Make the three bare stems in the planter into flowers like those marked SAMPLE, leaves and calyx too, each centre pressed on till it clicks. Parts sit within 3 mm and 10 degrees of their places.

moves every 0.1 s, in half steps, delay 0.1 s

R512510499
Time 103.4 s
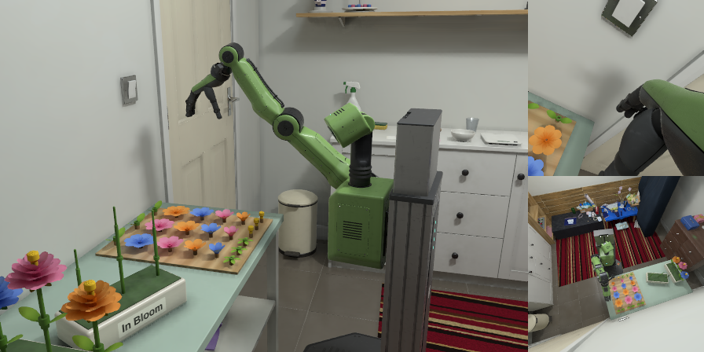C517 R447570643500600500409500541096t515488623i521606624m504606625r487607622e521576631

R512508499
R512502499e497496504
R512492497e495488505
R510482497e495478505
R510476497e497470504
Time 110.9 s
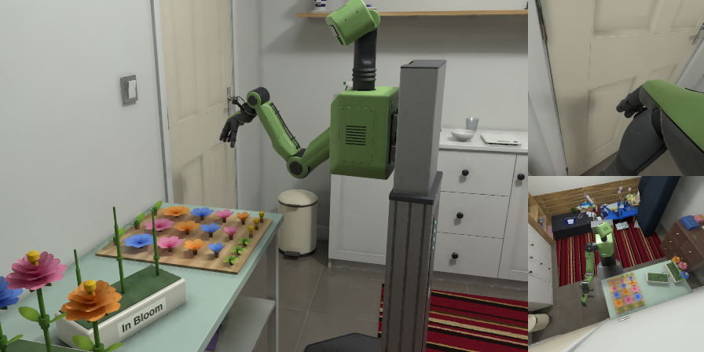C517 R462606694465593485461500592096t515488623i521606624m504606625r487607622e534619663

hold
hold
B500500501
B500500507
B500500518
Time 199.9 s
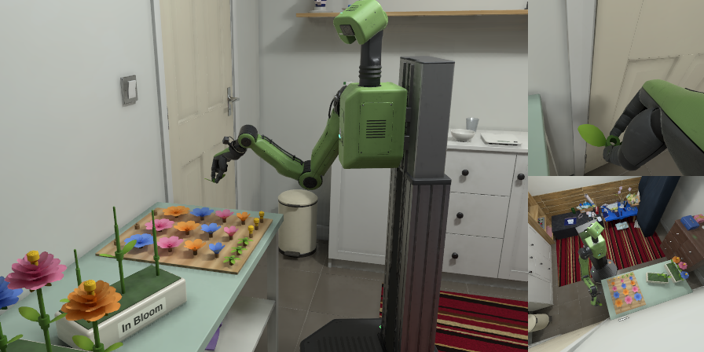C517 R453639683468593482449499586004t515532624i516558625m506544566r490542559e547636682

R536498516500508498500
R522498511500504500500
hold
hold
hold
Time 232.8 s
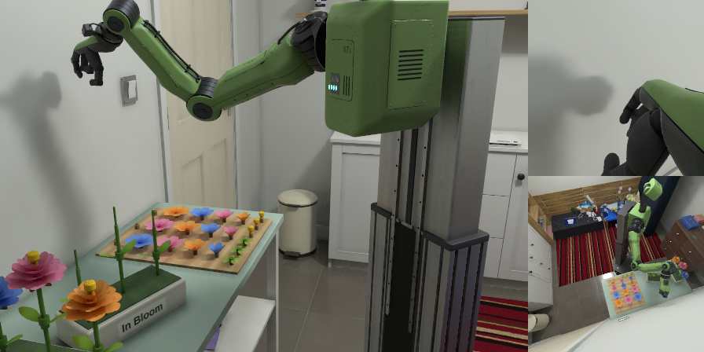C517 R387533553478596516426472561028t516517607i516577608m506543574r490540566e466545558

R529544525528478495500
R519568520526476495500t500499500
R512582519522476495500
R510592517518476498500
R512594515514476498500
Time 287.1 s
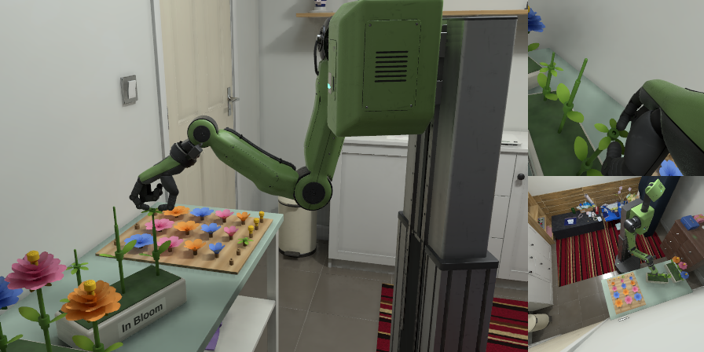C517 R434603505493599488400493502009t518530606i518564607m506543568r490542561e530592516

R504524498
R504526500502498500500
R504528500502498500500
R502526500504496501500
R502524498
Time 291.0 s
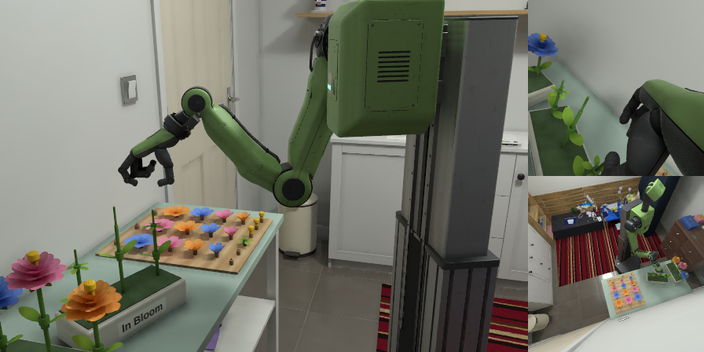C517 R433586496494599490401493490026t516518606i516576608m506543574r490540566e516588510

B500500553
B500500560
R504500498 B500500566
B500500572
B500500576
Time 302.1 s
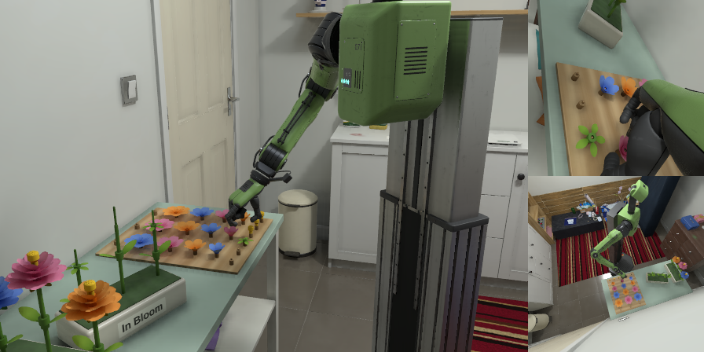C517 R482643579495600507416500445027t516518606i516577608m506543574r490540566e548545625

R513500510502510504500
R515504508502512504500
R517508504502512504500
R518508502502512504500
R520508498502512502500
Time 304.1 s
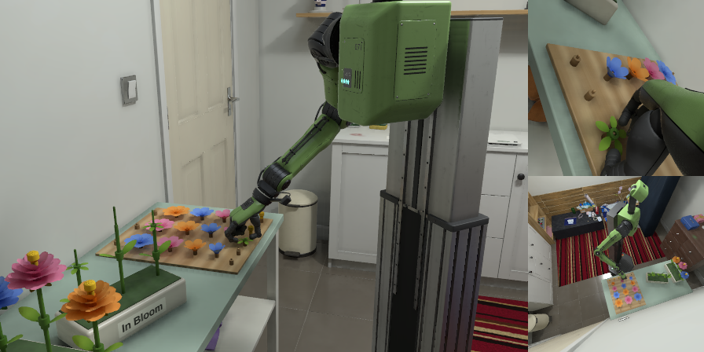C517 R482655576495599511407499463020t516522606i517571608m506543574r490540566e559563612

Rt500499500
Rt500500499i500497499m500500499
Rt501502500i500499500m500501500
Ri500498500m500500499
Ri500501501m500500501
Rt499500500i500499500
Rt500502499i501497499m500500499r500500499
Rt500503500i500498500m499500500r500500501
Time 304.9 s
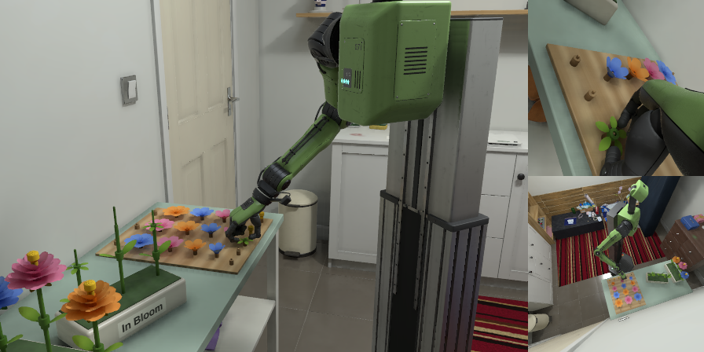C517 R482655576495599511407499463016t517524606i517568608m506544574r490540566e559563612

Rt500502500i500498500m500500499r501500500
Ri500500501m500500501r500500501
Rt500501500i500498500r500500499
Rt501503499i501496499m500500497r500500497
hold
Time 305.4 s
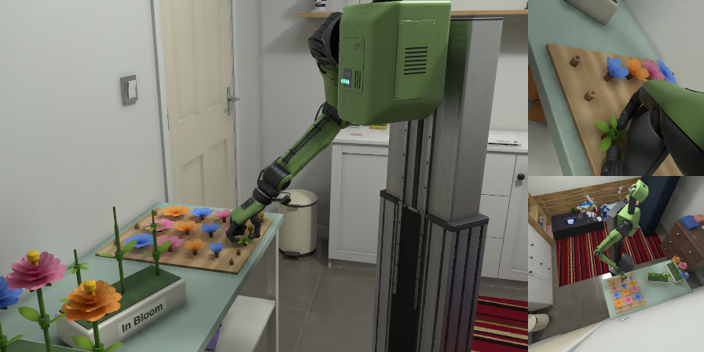C517 R482655576495599511407499463013t517527606i517566608m506543574r490540566e559563612

Rr500500497
Rt500502500m500500497r500500497
Rt500503499i500497499m500500497
Rm500500497r500501497
Rt500504499i500496499m500500497
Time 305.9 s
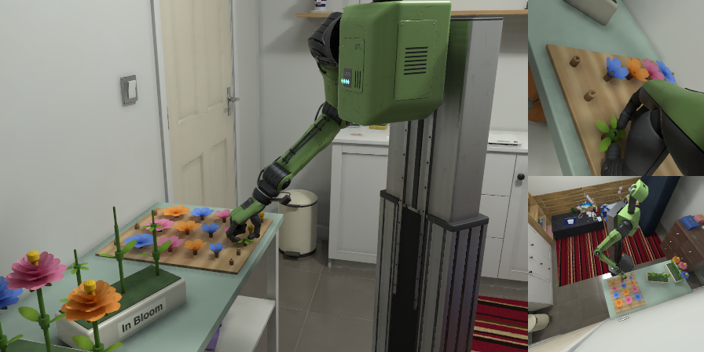C517 R482655576495599511407499463011t517528606i518565607m506544568r490540561e559563612

Rt500503499r500501498
R523492505m500501498r500501498
R523486505500498502500m500501498
R521480505
R521478507502496502500t500501499i500498499m500500501r500500501
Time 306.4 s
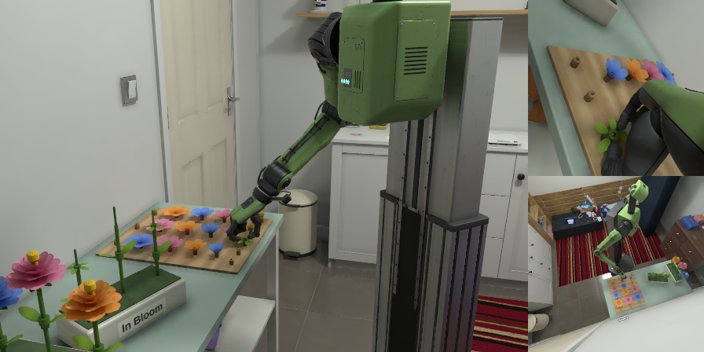C517 R482654576495599511407499462010t518529606i518563607m506545565r490542558e559562613

R521472509500496502500
R520466514500492502500m500499502r500499502
R518458514500490502500t500502500i500498500m500500502
R518452512500484502500
R507452507500492500500
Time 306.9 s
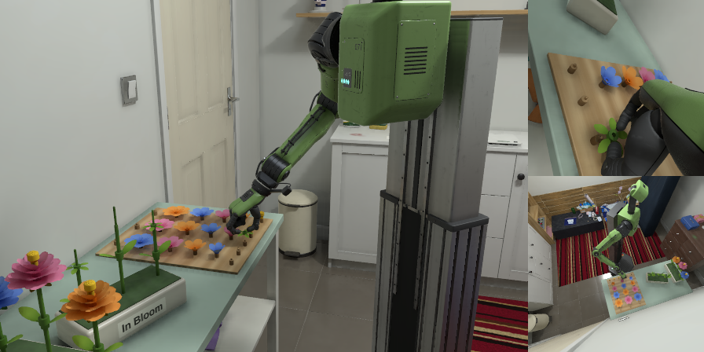C517 R481647577494599511411499455009t518529606i518563608m506544567r490541560e554554620

R493458507500506500500
R481468508500522502500t500502499i500497499r500500501
R479478513500530502500
R481486512500536502500m500499501r500500501
R486490514500536502500t500501499i500498499m500499502r500500501
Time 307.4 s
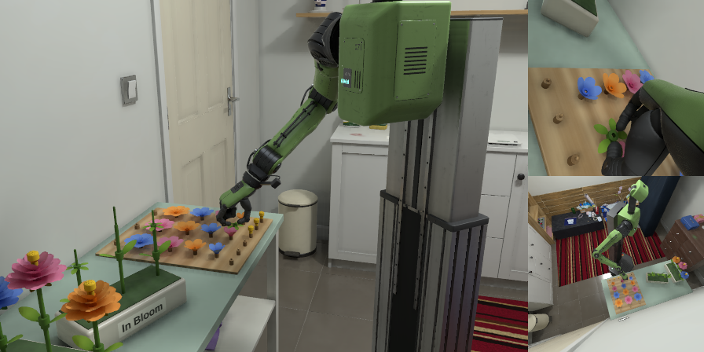C517 R473642577496599512404500471009t518530607i518563608m506544568r490541560e549554620

R487492512500536502500r500500502
R489494507500536502500m500500502
R488494503500536502500m500500502r500500502
R486494502500536502500m500500502
R484494500502536502500m500500502
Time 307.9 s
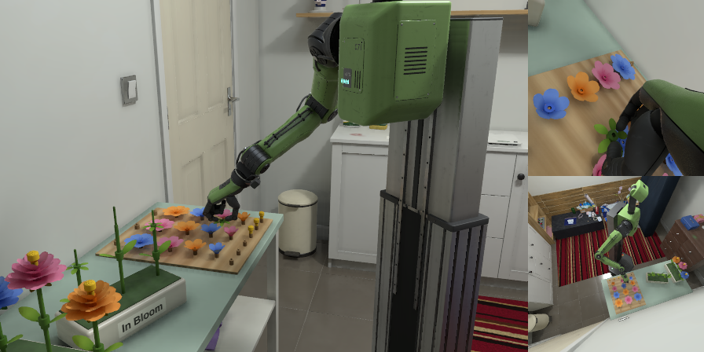C517 R464639579500599512400500503008t518530606i518563608m506543571r490541563e546561615

R479492497502536500500i500499500r500499501
R475486493500534500500
R470482488500532502500
R461472479500526500500r500500501
R451464466500520500500
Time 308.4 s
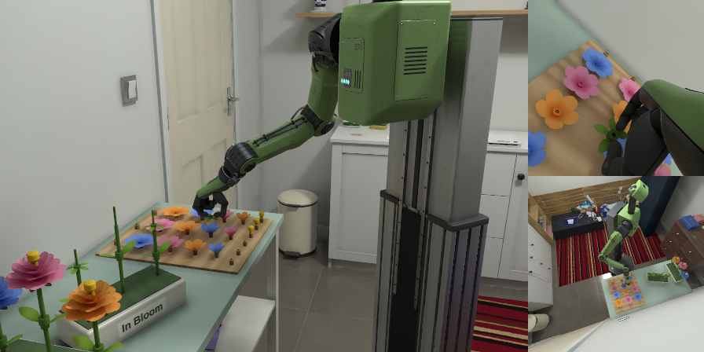C517 R456635576504599512405500531008t518530606i518563608m506543572r490540564e541570607

R444454453m500500501
R439446445500500500500
R438440441500494500500
R440436441500488500500
R446434442500484500500
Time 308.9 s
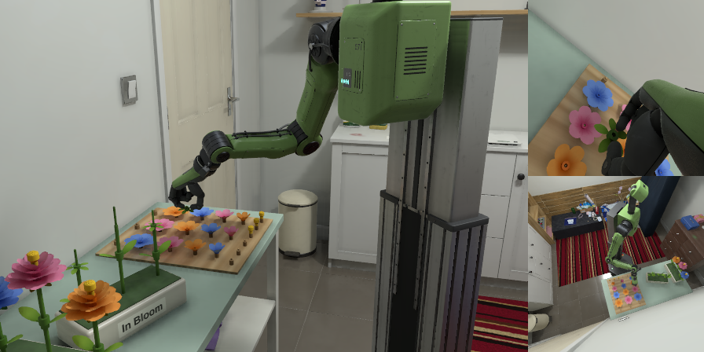C517 R442623563504599512406500533008t518530606i518563608m506543573r490540565e530579594

R448428442500482502500
R453426443500482500500
R457424443500482500500
R461422444498482500500
R465420446498480500500
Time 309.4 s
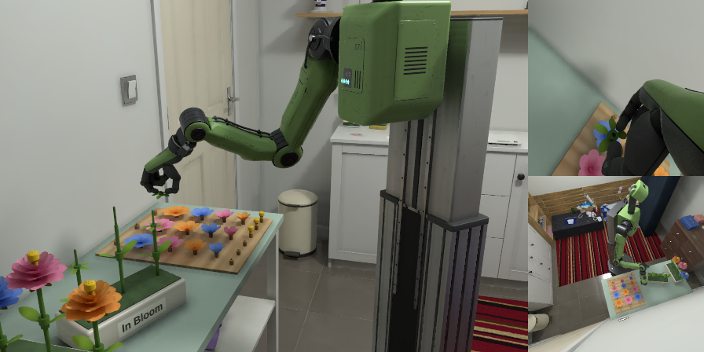C517 R429605546502599512402500518008t518530606i518563608m506543573r490540565e515583577

R475434461500484500500
R490466485
hold
R503500512
hold
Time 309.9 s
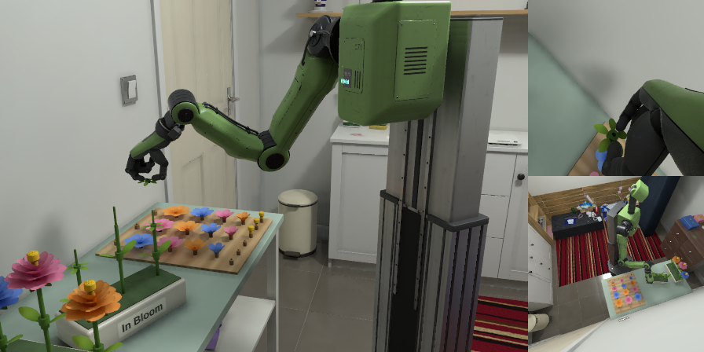C517 R424594537501599513400500509008t518530606i518563608m506543573r490540565e506582567

hold
hold
R502498514
R502498516500500502500
R502498518
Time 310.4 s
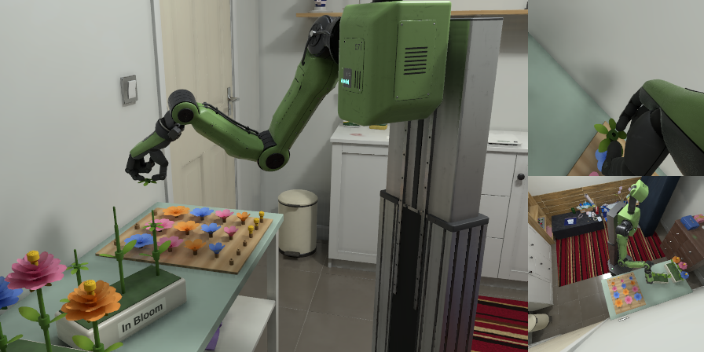C517 R424594538501599513400500509008t518530606i518563608m506543573r490540565e506582567

hold
R501498512
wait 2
R493466489500492500500
R486436467500484500500
R485428460500482500500
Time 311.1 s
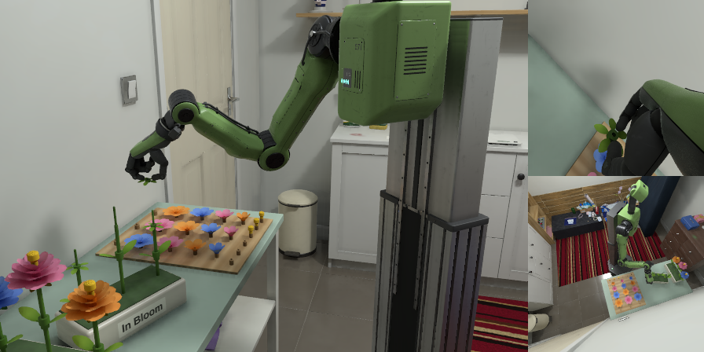C517 R423593537500599513400499508008t518530606i518563608m506543573r490540565e505581566

R490440469500486500500
R496456482500490500500
R499470494500494500500
R500486502
R501494506500498500500
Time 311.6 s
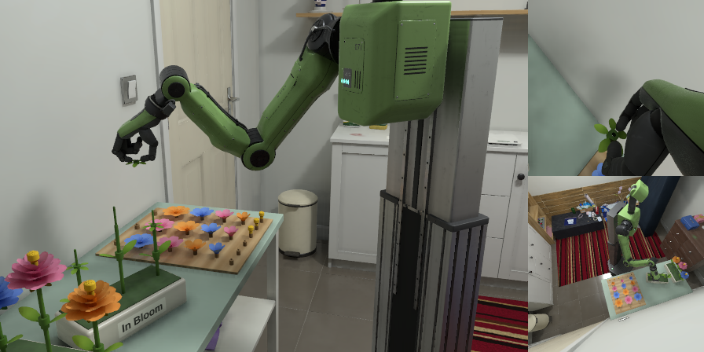C517 R420578528499599513400499496008t518530606i518563608m506543573r490540565e495577556

hold
hold
R503500512
hold
B497500497
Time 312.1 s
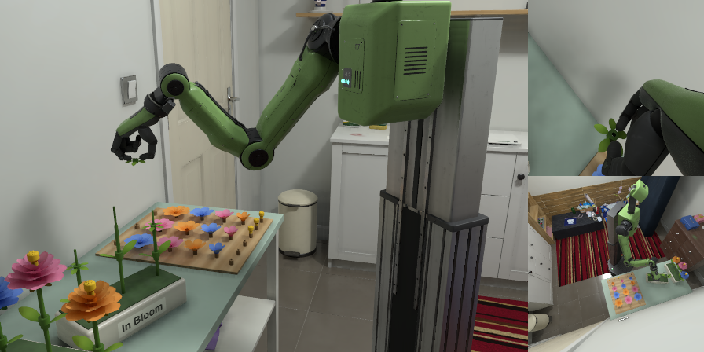C517 R420578528499599513400499495008t518530606i518563608m506543573r490540565e495577555

B488500489
B475501477
B461501464
R512494519 B450502454
B441503447
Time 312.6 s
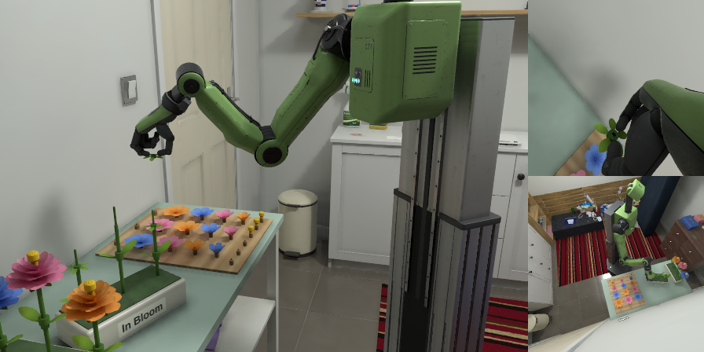C517 R434578550500599513400499505008t518530606i518563608m506543573r490540565e512577569

B435503444
R513494458502502502500 B433503440
B433504439
B438503443
B446503450
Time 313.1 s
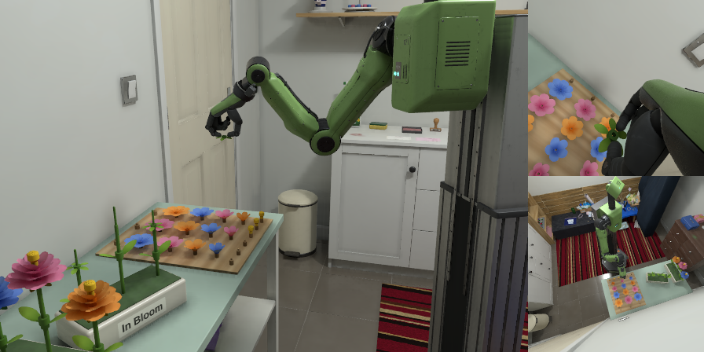C517 R479577595502599512403499525008t518530606i518563608m506543573r490540565e557577592

B455502459
B466501469
R459528511498500496500 B481501484
R471528524
B500500505
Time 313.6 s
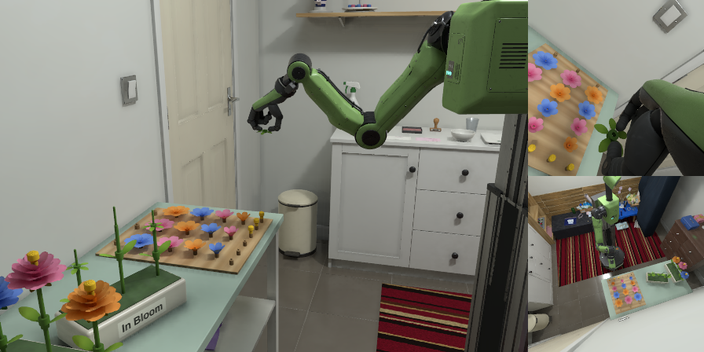C517 R498579605504599512406500535008t518530606i518563609m506543573r490540565e576577598

B501500515
B500500525
B500500533
R497506504 B500500540
B500500547
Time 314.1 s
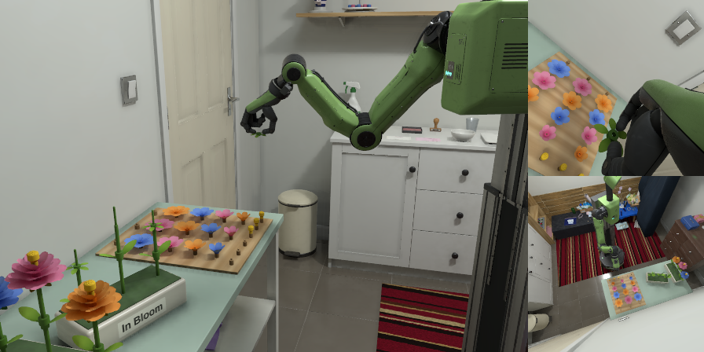C517 R492577590503599513403499526008t518530606i518563609m506543573r490540565e569576592

B500500555
B500500562
R501508494 B500500568
B500500573
B500500578
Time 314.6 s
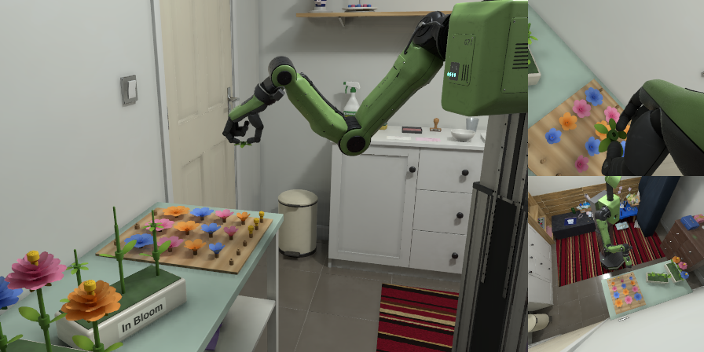C517 R482577555500599513400499504008t518530606i518563609m506543573r490540565e557576575

B500500581
R501508496 B500500584
B500500587
B500500588
R500510500 B500500588
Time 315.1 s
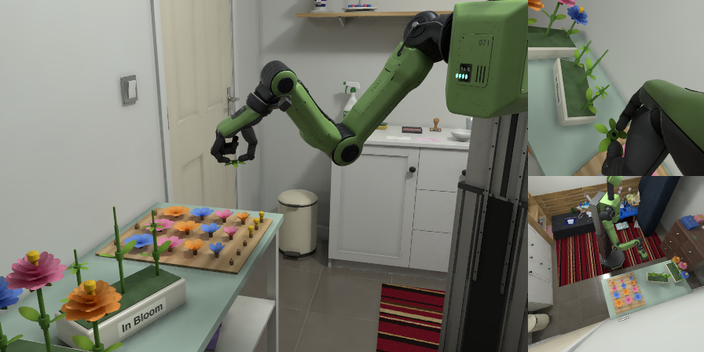C517 R482577508496599512403499474008t518530606i518563609m506543573r490540565e548576549

R500510500500500500500 B500500587
B500500587
B500500584
B500500581
B500500577
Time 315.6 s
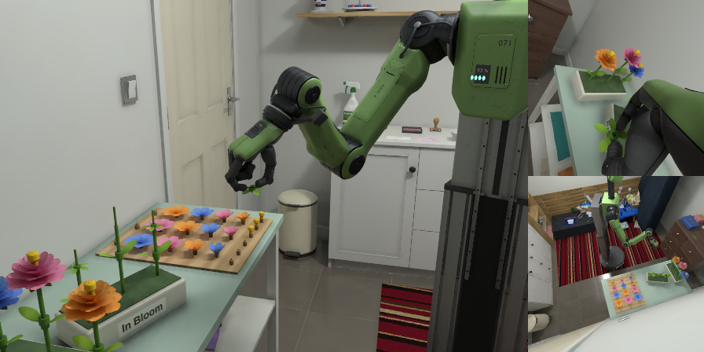C517 R496577462493599511416500446008t518530606i518563609m506543573r490540565e546576520

B500500572
B500500567
B500500560
B500500554
R500510502 B500500547
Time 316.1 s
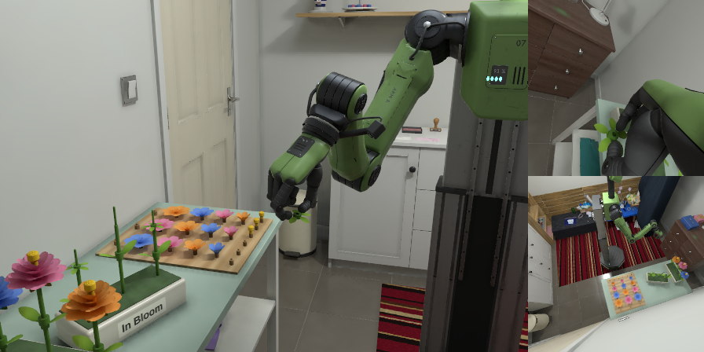C517 R513577433491599509429500430008t518530606i518563609m506543573r490540565e550576503

B500500539
B500500531
B500500522
B500500513
R498510502 B501500504
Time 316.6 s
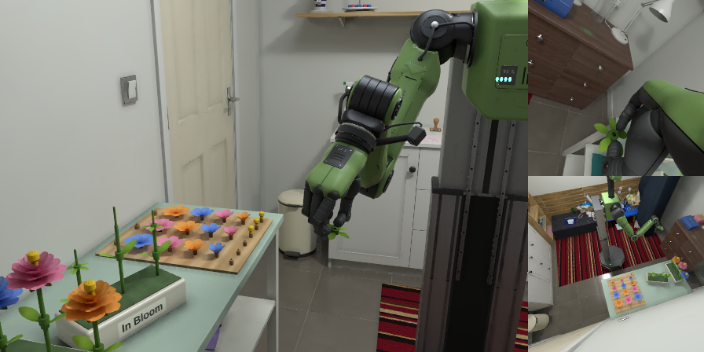C517 R526577419490599508438500422008t518530606i518563609m506543573r490540565e554576491

B505500494
B510500483
B517500472
R498512498500500500500 B524499462
B531499453
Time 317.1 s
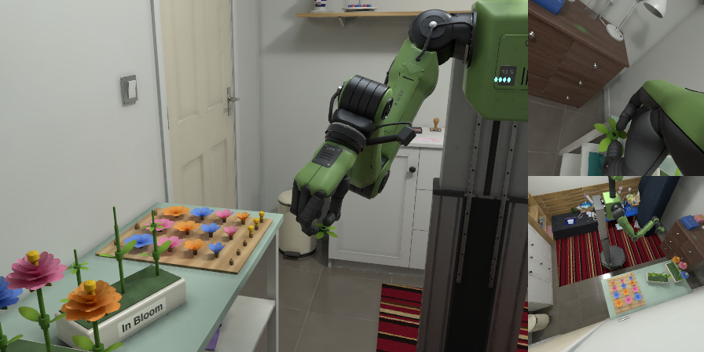C517 R519577420490599508434499425008t518530606i518563609m506543573r490540565e552576491

B537498444
B542498437
B546497430
R498510500 B549497425
B552496420
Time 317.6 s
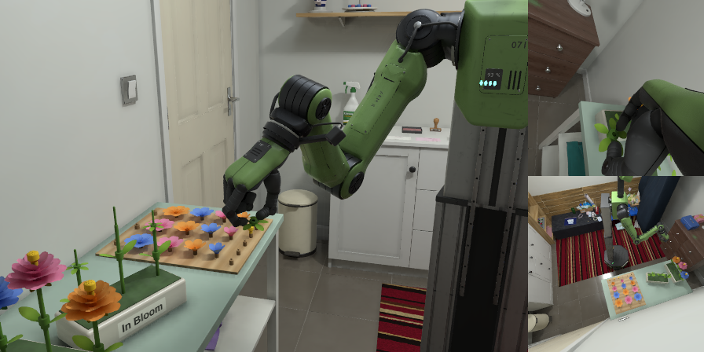C517 R487577432492599510418499443008t518530606i518563609m506543573r490540565e535576492

B555496418
B557495415
B556495416
B556495416
B555496420
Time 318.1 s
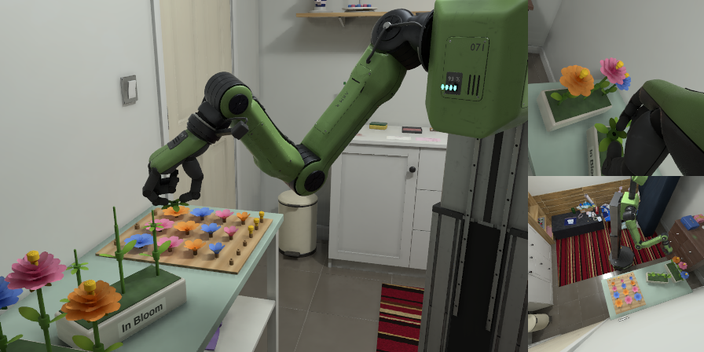C517 R451577456495599512404499470008t518530606i518563609m506543573r490540565e516576499

B553496421
R511496495 B549496425
B546497429
B541497436
B535498444
